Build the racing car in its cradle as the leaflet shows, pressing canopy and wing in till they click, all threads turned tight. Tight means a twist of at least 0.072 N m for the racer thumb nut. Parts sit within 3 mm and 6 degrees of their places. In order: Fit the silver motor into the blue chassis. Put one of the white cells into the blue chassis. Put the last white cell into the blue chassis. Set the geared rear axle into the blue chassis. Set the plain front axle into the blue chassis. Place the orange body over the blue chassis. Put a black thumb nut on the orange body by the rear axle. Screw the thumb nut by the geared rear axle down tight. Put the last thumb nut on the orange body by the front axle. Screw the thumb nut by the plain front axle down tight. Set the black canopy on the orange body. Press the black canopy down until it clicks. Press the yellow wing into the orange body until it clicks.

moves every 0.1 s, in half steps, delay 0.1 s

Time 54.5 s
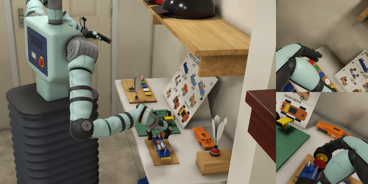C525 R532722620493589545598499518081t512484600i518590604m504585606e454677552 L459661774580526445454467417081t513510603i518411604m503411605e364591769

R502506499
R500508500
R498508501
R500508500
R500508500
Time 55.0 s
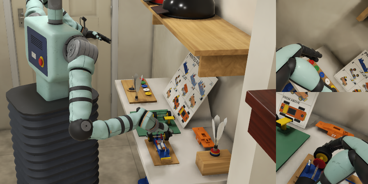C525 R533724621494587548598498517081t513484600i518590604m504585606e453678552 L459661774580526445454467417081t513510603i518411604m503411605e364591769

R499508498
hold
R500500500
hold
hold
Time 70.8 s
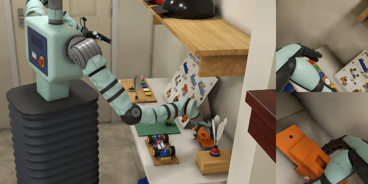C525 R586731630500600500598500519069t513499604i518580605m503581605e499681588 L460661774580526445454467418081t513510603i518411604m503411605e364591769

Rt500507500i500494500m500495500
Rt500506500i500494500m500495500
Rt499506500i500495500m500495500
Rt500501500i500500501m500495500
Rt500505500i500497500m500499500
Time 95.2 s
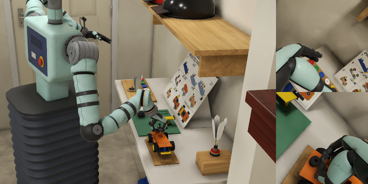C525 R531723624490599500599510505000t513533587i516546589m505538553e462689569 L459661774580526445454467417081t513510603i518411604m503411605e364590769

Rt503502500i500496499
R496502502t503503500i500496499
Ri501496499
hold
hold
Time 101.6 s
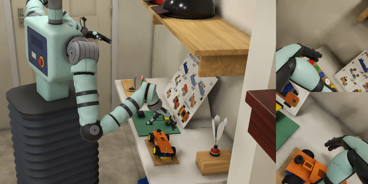C525 R534711615482598513598517509081t513480598i517597600m503597601e462689569 L459661774580526445454467418081t513510603i518411604m503411605e364591769

R512508455520490504500t500504502i500488504m500488503
R506504475510494502500t500505503i500492502m500491501
Rt500508503m500495500
R498496501500500500500t500508503
hold
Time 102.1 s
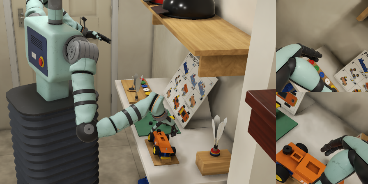C525 R536713607478595523597518518081t513489603i517582605m503583605e459685561 L459661774580526445454467417081t513510603i518411604m503411605e364591769

R499498498t500502501i500497501m500498501
Rt500499500i500501500m500500501
R499502498t500505501i500501500m500499500
R500516500501502497500m500500499
R498530501
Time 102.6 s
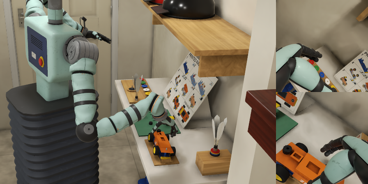C525 R536714607478595523597518518075t513494604i517582606m503581606e458685561 L459661774580526445454467417081t513510603i518411604m503411605e364591769

R497536499499500498500
R499534498
R499526498
R499514498
R498508501
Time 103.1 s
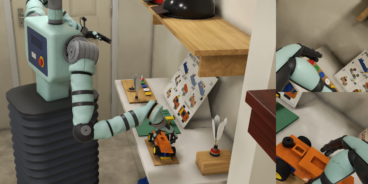C525 R536723607479595523597517518072t513497605i517582606m503581605e455688564 L459661774580526445454467417081t513510603i518411604m503411605e364591769

R498506501
hold
hold
Ri500501500m500499501
Rt500504500i500497500m500494501
hold
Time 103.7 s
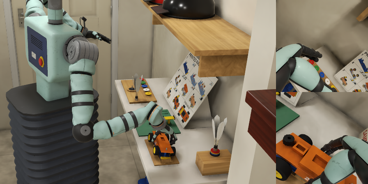C525 R535724607479595523597517518072t513497605i517582606m503581605e454688565 L459661774580526445454467417081t513510603i518411604m503411605e364591769

Rt500504500
Rt500504500i500497500m500495500
Rt500504500i500497500
Rt500504500i500497500m500495500
Rt500504500i500497500m500495500
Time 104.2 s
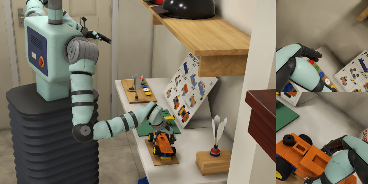C525 R535724607479595523597517518059t513503605i517577606m503573606e454688565 L459661774580526445454467417081t513510603i518411604m503411605e364591769

Rt500504500i500497500m500495500
Rt500499500i500497500m500500499
Ri500497500
Ri500497500
Ri500497500
Rt500499500i500496500
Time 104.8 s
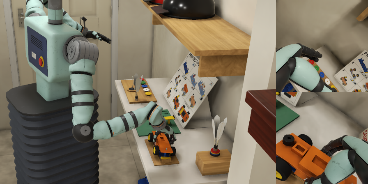C525 R536724607479595523597517518055t513504605i517571606m503572605e454688565 L459661774580526445454467417081t513510603i518411604m503411605e364591769

Ri500501500
Rt500505500i500499500m500498500
Rt500509500i500496500m500497500
Rt500511500i500494500m500496500
hold
R502498499t500510499i500493499m500495499
hold
R504496498
R504496500t501511500m500496500
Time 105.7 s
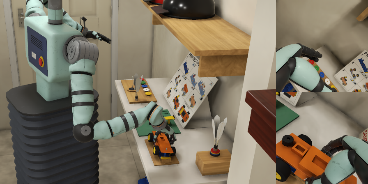C525 R536724607479595523597517518052t513505604i517570605m503570605e455688565 L459661774580526445454467417081t513510603i518411604m503411605e364591769

R500496500502500495500
R496498500503500488500
R493498499502498486500
R491498500502498486500e468508513
R492500502502500486500
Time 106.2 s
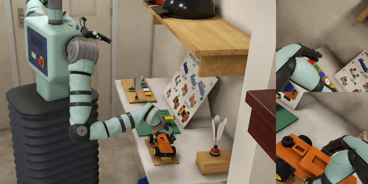C525 R536724607487596524598508519052t513505605i517569605m503570605e451689566 L459661774580526445454467417081t513510603i518411604m503411605e364591769

R494500501503500488500
R496498500502500490500
R495498498
hold
hold
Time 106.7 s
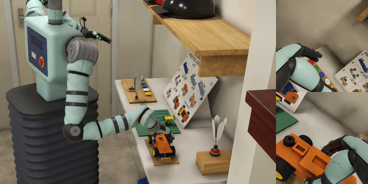C525 R534724607495597525598500519052t513506605i517570605m503570605e445690568 L459661774580526445454467417081t513510603i518411604m503411605e364591769

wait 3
R498498501
hold
hold
Rt500507500i500496500m500497500
Rt500502500i500499500m500499500
Rt500499500i500501500m500501500
Rt500499500i500501500m500501500
Rt500498500i500502500m500502500
R499492498t500497500i500502500m500503500
R499482498t500494500i500507500m500507500
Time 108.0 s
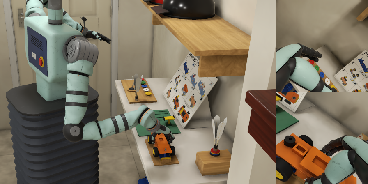C525 R534724608495597525598500519056t512504605i517572605m503572605e445690568 L459661774580526445454467417081t513510603i518411604m503411605e364591769

R500472500t500497500
R500462500
R499456498
R499462498
R499472498
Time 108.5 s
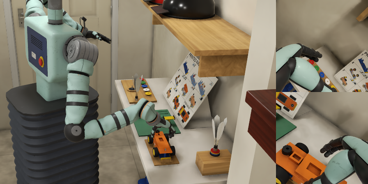C525 R534716608495597525598500519066t512500605i517579605m503579605e446688566 L459661774580526445454467417081t513510603i518411604m503411605e364591769

R500484500
hold
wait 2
Rt500499500i500502500m500495499
Rt500496500i498505500m501477492
Rt500492499i496508499m501465477
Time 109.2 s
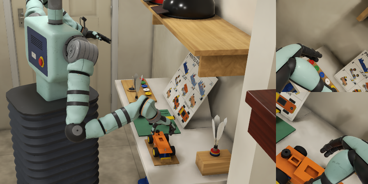C525 R534713608495597525598500519066t512500605i517579605m503578605e447687564 L459661774580526445454467417081t513510603i518411604m503411605e364591769

Rt500491499i496508499m502466466
Rm503481467
hold
hold
Rm500499497
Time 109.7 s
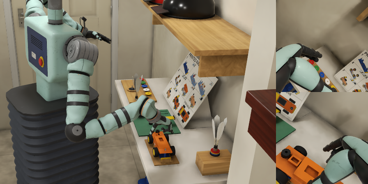C525 R534713608495597525598500519060t512490603i513588604m506537566e447687564 L459661774580526445454467417081t513510603i518411604m503411605e364591769

hold
hold
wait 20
R498496501500486496500t501507501i500496501
R497498504500472491500t501511498i500491497
R498500505501458488500t500514492i499488491e509482476
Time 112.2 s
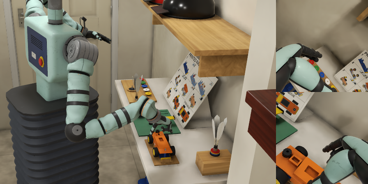C525 R534713608496597525597498526054t513494604i513584605m506536563e448687563 L459661774580526445454467418081t513510603i518411604m503411605e364591769

R497500508499446485500t500512488i500490489
R498498510500438482500t500510489i500491489
R497500512500436482500t501511493i501490494e532478474
R497500512499434483500t501510497i501490497e538484482
R497498512499432483500i501492499e544484486
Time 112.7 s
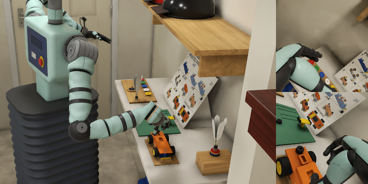C525 R533714611498597522568485572025t514513591i513565592m506536563e453681555 L459661774580526445454467417081t513510603i518411604m503411605e364591769

R496498511499432483500e549484490
R497500512499432483500t500501500e552486498
R497500512498434486500e555486500
R496500511496434486500t500501500e559486503
R496500511495432485500t499500499i500498499m500500499
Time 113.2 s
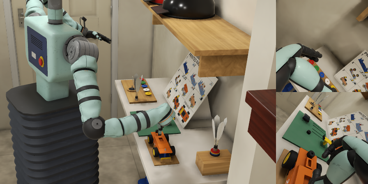C525 R533714614500598519508481598017t514518591i514559592m506536563e466677554 L459661774580526445454467417081t513510603i518411604m503411605e364590769

R497498512495432485500t500501500i500500499
R497498512496432486500i500501500
R496498511496434486500
R496498511494434487500m500500501
R495498513494432487500e557486526
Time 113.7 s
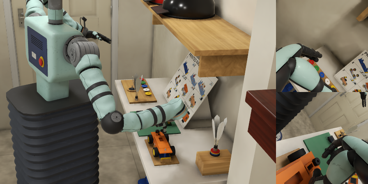C525 R532715617503599516445488583016t514519591i514559591m506536562e482672556 L460661774580526445455467417081t513510603i518411604m503411605e364591769

R495498513494432487500e552488531
R494500512493432490500e549486530
R496500511493432490500
R496498511493434490500
R494498512493434490500
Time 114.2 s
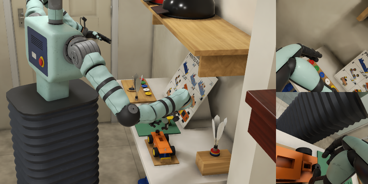C525 R532716621504599512405500532016t514519591i514560591m506536563e497668564 L460661774580526445455466417081t513510603i518411604m503411605e364591769

R494498512492432488500
R497498512493432490500
R495500513491434491500e536478529
R494502512491434491500e537472527
R497504508492436493500e533474524
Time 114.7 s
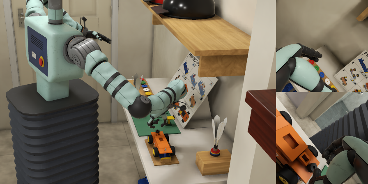C525 R531717624507599509406510468016t514519591i514560591m506536563e507663572 L460661774580526446455466417081t513510603i518411604m503411605e364591769

R497510504496446495500
R498516501496460497500e509496515
R498520501498474496500e508498512
R497518499499486498500e502504508
R497512499
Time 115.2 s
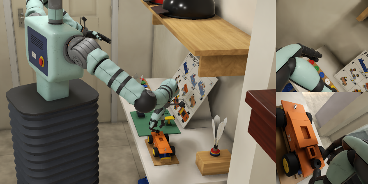C525 R531721625508599507426511433016t514519591i514560591m506536563e512660577 L459661774580526445454467417081t513510603i518411604m503411605e364591769

R499506498
R499504498
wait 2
Rt500503500i500497500
R499498498t500505500i500495500
hold
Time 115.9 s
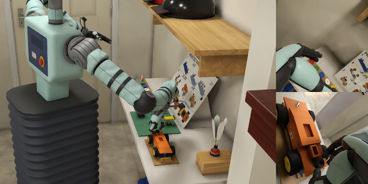C525 R531723625507599507427511432015t514520591i514559592m506536563e512661577 L459661774580526445454467418081t513510603i518411604m503411605e364591769

R499498498i501495500
Ri501495500
Rt501502499i501495500
Rt500498499i500499499
Rt500501498i500497498m500500498
Rt500504498i500495497m500500497
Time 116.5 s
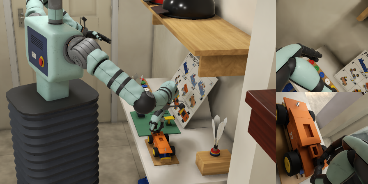C525 R531723625508599507427511432008t514523590i515552592m506536563e512662577 L459661774580526445454467418081t513510603i518411604m503411605e364591769

R500496500500504500500i501495498
R500496500500520500500t501505499i501494498m500500497
R500498500500538500500m500500497
R500498500500564500500i501493497
R500498500500588500500t500506498i501492497m500500497
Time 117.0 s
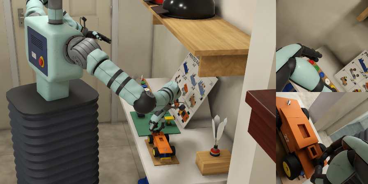C525 R531723625509599505414510450006t515525590i515552592m506536558e512661577 L459661774580526445454467418081t513510603i518411604m503411605e364591769

R500498500500600500500e478504466
R499498498500606500500m500500497
R499498498502606499500i502492496
R502500499502606499500
R501500497501606502500m500501498e452508450
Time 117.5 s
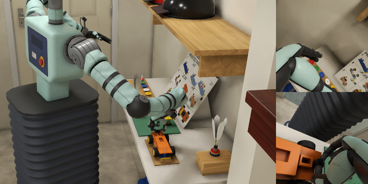C525 R531723625510599496410511542006t514525590i515551592m506536554e506661567 L460661774580526445454467418081t513510603i518411604m503411605e364591769

R499500498500606500500
R499500498502606499500
R500500496502606499500
R500500496500606500500e442506461
R498500496502606499500
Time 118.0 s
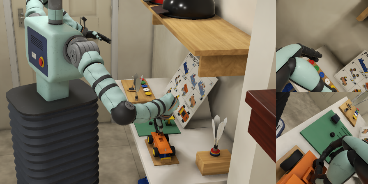C525 R532723625501599489487511599007t514525590i516551592m506537553e492661554 L459661774580526445454467418081t513510603i518411604m503411605e364591769

R496500497502606499500e436528482
R495500498500606500500
R497500499500606500500e430568520
R497500499501606497500
R497500499499606498500
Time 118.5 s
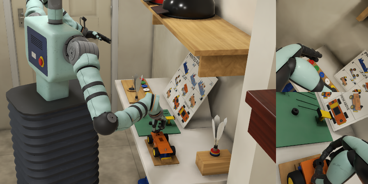C525 R531723624491599494576511564007t514525590i516551592m506537553e476671552 L459661774580526445454467417081t513510603i518411604m503411605e364590769

R496500500499598498500
R496500502499578498500
R496500502500554500500t502506498
R498500501498528501500
hold
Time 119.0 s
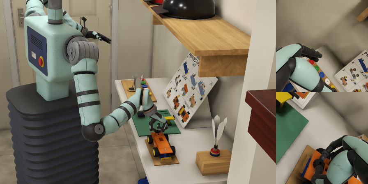C525 R531723624489599502599511498007t514525590i516552592m506537553e463689568 L459661774580526445454467417081t513510603i518411604m503411605e364590769

hold
R499498503500496500500t502505499i501493497
R499498503500488500500t500502500i500498499
R498496501500470500500t500499500i500501500
R500494500500450500500t500498500i500502500
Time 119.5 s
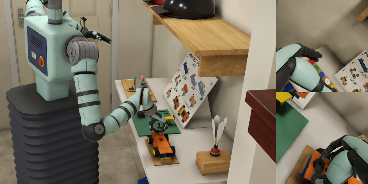C525 R531723624489599500599511503007t514525590i516552592m506537553e463689569 L459661774580526445454467417081t513510603i518411604m503411605e364590769

R500494500500424500500t500497500i500502500
R500498500500400500500t500497500i500504500m500500501
R500498500502388499500t500499500i499504499m500499505e567410435
R500496500503384501500m500498506
R500496500503384501500m500499506e574426483
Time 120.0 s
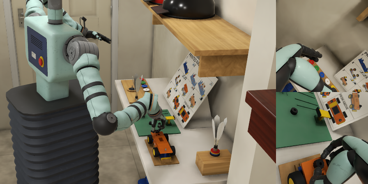C525 R531723625493599491563511577012t514522590i515556592m506537556e476671552 L459661774580526445454467417081t513510603i518411604m503411605e364591769

R502496499503386501500i499500500m500500505
R500496500501384502500e562476524
R498496501500384500500
R497494504503384501500
R496494502501384502500m500500501
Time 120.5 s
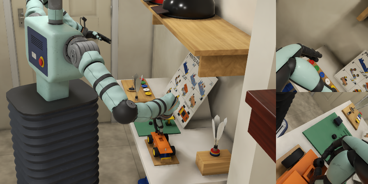C525 R532723625505599490461511592012t514522590i514557592m506536562e494660554 L460661774580526445455467417081t513510603i518411604m503411605e364591769

R496496500500382500500
R496496500500382500500
R496496500498382501500e543504559
R497496499497384499500
R497498499499386498500
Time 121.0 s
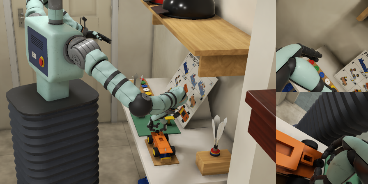C525 R531723625511599500401511507012t514522590i514557592m506536562e508660568 L460661774580526445455467417081t513510603i518411604m503411605e364591769

R497500499498390501500
R497500499498412501500
R497498499499438498500
R499498498499466498500
R499498498
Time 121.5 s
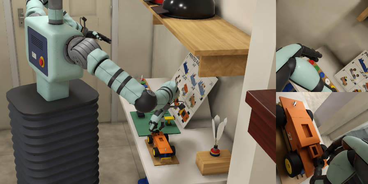C525 R531723625508599508426511434012t514522590i514557592m506536562e513660576 L460661774580526445454467418081t513510603i518411604m503411605e364591769

hold
hold
Rt501503500i501497500
Rt501505500i501495500
R499500498i501495500
Ri500495500
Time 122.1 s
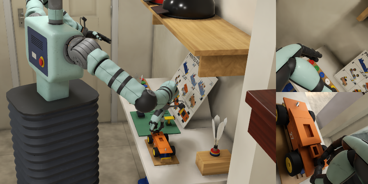C525 R531723625508599508427511432007t515525590i515554592m506536562e513660577 L460661774580526445454467418081t513510603i518411604m503411605e364591769

Rt500499500i500498499
R499498498500504500500t500501499i500496498m500500498
R500498500500520500500t500505497i501494496m500500497e496506500
R500498500500540500500
R498498501500566500500t501507498i502493497m500500497
